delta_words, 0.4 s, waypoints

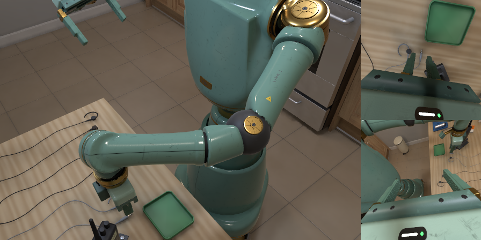R -195 429 759, 59 67 -46, -69 12 -71, 110. L -138 710 436, 7 100 5, 52 1 -86, 28. Camera 1628, -1 70 71, 100 1 0

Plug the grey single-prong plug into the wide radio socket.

R right 1 tipaway 0 L left 5 down 4 away 4 tipnear 1 ccw 4 tipright 1
